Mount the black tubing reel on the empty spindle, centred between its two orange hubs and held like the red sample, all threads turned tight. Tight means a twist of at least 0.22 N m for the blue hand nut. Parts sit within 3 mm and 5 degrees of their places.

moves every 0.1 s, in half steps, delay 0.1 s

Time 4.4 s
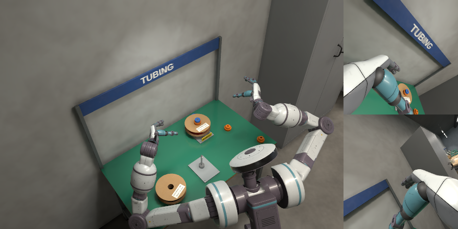C545 R593803611435531569559464572119t521486652i530630654m506630655e714850560 L474834557576534556562489422119t521513652i530370654m506370654e429909445

hold
R500498500 L500498500
R500490500e495500503 L499490498e497484490
R501480497e493496504 L501480497e495468480
R501470497e492488502 L501470497e495460480
R501464497e494478501 L501466497e495456482
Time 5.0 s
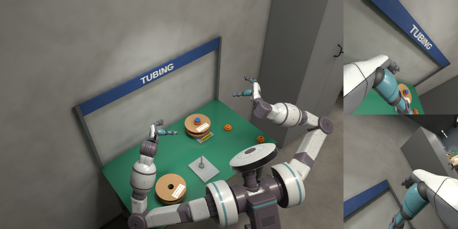C545 R593800611435531569559464572119t521486652i530630654m506630655e712849561 L474831556576534556562489422119t521513652i530370654m506370654e428903442

R499458498e492472502 L500458500e495448482
R499450498e491466500 L500450500e495440485
R500444500e491462500 L500442500e493434486
R502448499e495462498 L500448500e495440487
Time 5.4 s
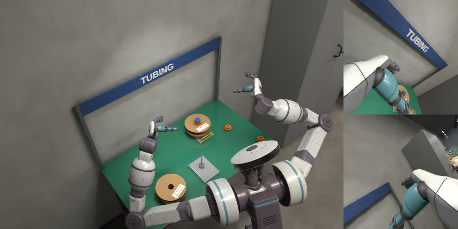C545 R593792611435531569559464572119t521486652i530630654m506630655e711844561 L475822556576534556562489422119t521513652i530370654m506370654e427894439

R502452499e496462497 L500452500e498446487
R500456500e498462496 L500456500e499452489
R498452501503500501500e496460497 L500452500503500501500e498450492
R500456500e496462497 L500456500e498454492
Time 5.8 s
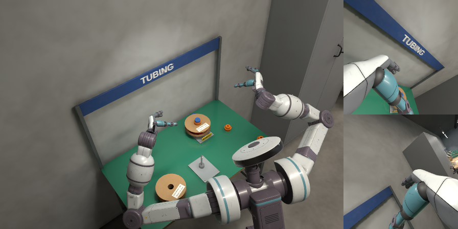C545 R593780611435531569559463572119t521486652i530630654m506630655e710833561 L475810556576534556562490422119t521513652i530370654m506370654e426879437

R500460500500500500500e498464496 L499460498e499456494
R500460500e498464496 L499462498e499458494
R500464500e498466496 L500464500e500460496
R502464499e498468496 L500462500e500460496
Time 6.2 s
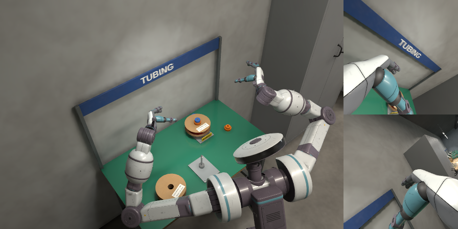C545 R593771611435530569559463572119t521486652i530630654m506630655e709826560 L475802556576534556562490422119t521513652i530370654m506370654e426870435

R502460499e500464496 L500460500e500458496
R501458497e498462496 L500460500e500456496
R499462498e500464496 L500464500e502460495
R499460498e499462494 L499460498e502456495
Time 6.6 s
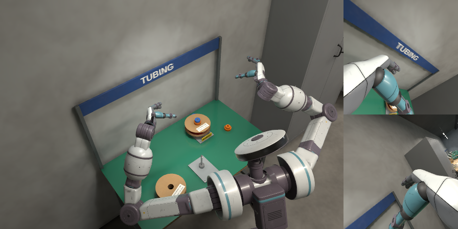C545 R594762610435530569559463572119t521486652i530630654m506630655e709818559 L475793556576534556562491422119t521513652i530370654m506370654e426861434

R500458500e501458493 L502458499e502456495
R501454497e501456493 L501454497e502452495
R501454497e502456490 L501454497e502452495
R501454497503500501500e502454490 L500454500e504450494
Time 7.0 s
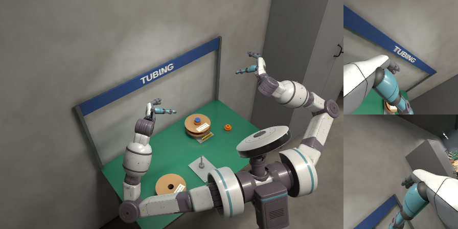C545 R593754610435530569559463572119t521486652i530630654m506630655e709811558 L475785556576533556562491422119t521513652i530370654m506370654e426853434

R500458500e503454487 L500456500e505452493
R500452500e502450486 L500452500e504450491
R500452500e502448486 L500452500e504450491
R501458497e503452483 L501456497e506452490
